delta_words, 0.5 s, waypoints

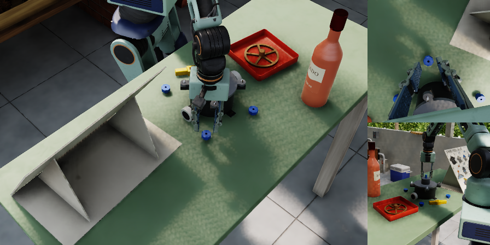R 59 929 775, -1 100 -1, -100 -1 8, 39. Camera 992, 0 77 64, 100 0 0

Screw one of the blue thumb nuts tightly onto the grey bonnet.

R right 1 down 38 away 2 tipright 1
